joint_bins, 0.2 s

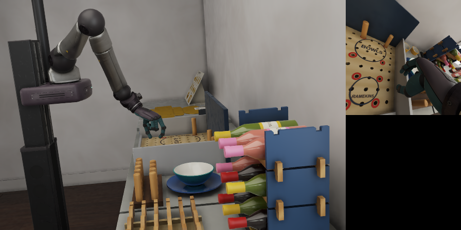R joints 54 68 35 127 16 -53 -44, 445 -111 169, 8 -3 -100, 93 -36 9, 34, tips 15 22 124, 24 71 125, 6 71 125, -10 40 66, -22 39 60. Torso joints 872. Base. Camera 497 -1664 556, 2 98 -19, 100 -4 -8

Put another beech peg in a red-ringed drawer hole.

151 125 121 127 113 137 132 90 128 128 128 128 128 128 128 128 128 128 128 128 128 128 128 128 128 128 128
